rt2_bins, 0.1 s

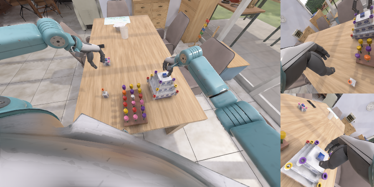R 595 33 229, 1 1 -100, 82 57 2, 42, tips 15 18 125, 21 75 125, 4 75 125. L 419 401 319, 0 0 -100, -99 10 0, 41, tips 15 -19 124, 21 -75 126, 4 -75 125. Base. Head 22 57. Camera 107 26 672, 50 20 -84, 37 -93 0

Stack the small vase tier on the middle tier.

0 123 115 133 128 128 128 145 128 128 128 128 128 128 128 128 128 128 128 128 128 128 128 144 128 128 128 128 128 128 128 128 128 128 128 128 128 128
